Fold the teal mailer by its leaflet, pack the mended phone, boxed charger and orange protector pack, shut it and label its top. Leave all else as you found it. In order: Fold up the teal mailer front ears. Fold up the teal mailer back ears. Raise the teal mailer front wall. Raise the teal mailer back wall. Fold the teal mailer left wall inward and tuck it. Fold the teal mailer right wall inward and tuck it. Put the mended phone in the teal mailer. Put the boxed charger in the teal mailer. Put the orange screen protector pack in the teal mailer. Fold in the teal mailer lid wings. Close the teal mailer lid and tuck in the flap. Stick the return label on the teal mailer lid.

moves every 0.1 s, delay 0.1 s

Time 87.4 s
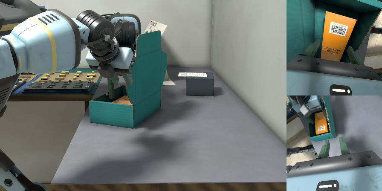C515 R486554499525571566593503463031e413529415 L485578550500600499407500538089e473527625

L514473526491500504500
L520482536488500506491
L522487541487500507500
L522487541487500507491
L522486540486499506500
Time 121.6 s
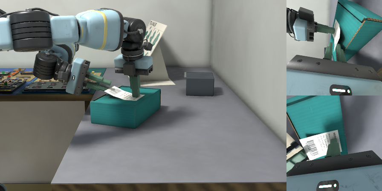C515 R493576542506598516593500464000e431518483 L472569549595532500468594513013e424537624

L473488512500499500503e499494506
L479489509e500493503
L486493505e501494503
L493497503e500498502
hold
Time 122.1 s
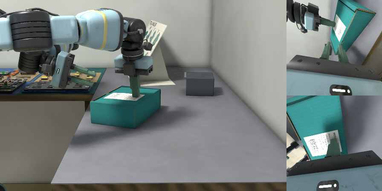C515 R493576542506598516593500464000e431518483 L459564554595532501468594512024e424535627

L501500500500500500500
hold
R501503499 L501500501500500500505
R500499499 L504499508
R498494500 L507497518500500500510
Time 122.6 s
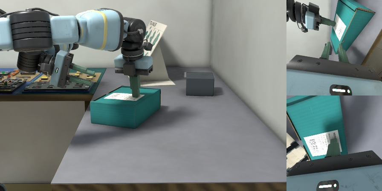C515 R493576542506598516593500464000e431518483 L459564555595532501468594512029e423535628

R490491504e498489492 L510495529
R481492508 L512494537500500500508
R480499508 L513494539
R484507506 L512495535500500500503e482491537
R491510503 L509496525e486492527
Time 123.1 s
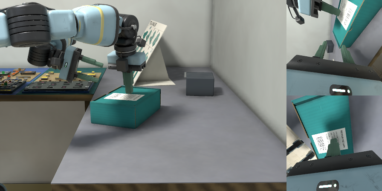C515 R487573544506599516593500464000e431515479 L464561570595532500468594512047e417532645

R497510501 L505498516501500500500e491495516
R500506500 L502499507
L501500502
R500499500
R497494501
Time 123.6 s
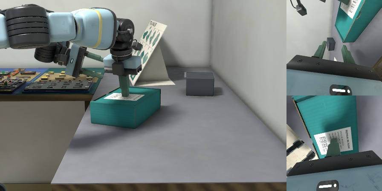C515 R484576545506598516593500464000e431516478 L466560578595532501468594512050e413530653

R489490504
R482491507
R481499508e498492495
R484507507
R491511504
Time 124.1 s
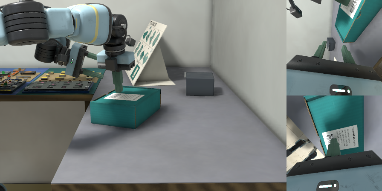C515 R478573548506598516593500464000e430512476 L466560578595532501468594512050e413530653

R496512501
R499507500
hold
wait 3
L502500500
hold
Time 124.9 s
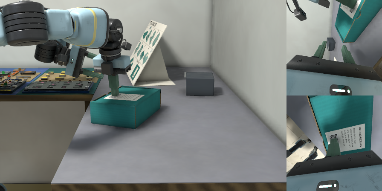C515 R476576549506598516593500464000e430513475 L466560578595532501468594512050e413530653

hold
hold
R500495499
R498485497500500500514
R494475487
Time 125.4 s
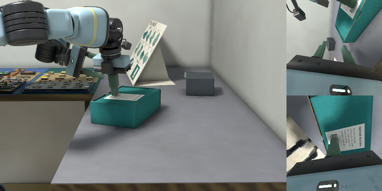C515 R476575548506598516593500464000e430513475 L467560578595532501468594512050e413530653

R488472475500500500531
R484473465e489482462
R482476461500500501517e486483459
R483479463e485488461
R485482469500500501505e486489469
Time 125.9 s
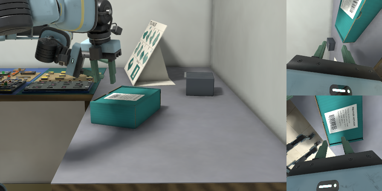C515 R468561532507598516593500464045e426505459 L467560578595532501468594512050e413530653

R489487477e489494477
R493492485e493497486
R497496493
hold
hold
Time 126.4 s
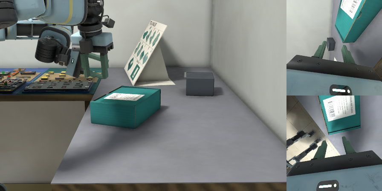C515 R464556523506598516593500464050e421502448 L467560578595532501468594512050e413530653

hold
hold
hold
hold
hold
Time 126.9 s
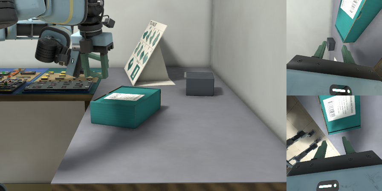C515 R464556523506599516593500464050e421502448 L467560578595532501468594512050e413530653

hold
hold
hold
hold
hold
